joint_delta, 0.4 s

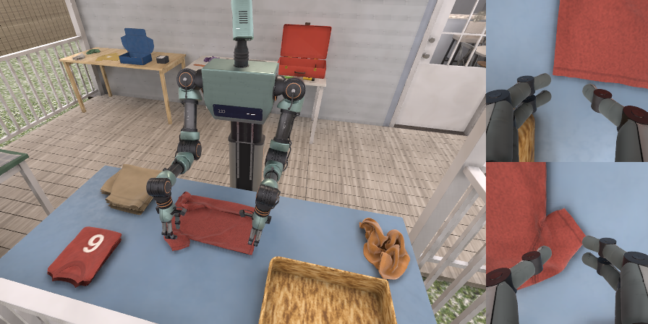R joints 24 -5 79 4 -99 1, 553 -173 872, 5 14 -99, 100 2 5, 37, tips 0 -27 145, 12 26 146, -12 26 146. L joints 15 -7 90 2 -102 3, 510 158 873, 6 -16 -99, -100 -1 -5, 38, tips 0 28 146, 12 -27 147, -12 -27 147. Torso joints 797. Base. Camera 1190 249 1761, -79 -16 -59, -21 98 1

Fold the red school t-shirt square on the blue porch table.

R511491400457566507501t500500500i500500500m500501500 L500500500500500500499t500501500i500500500m500500500 B500500500
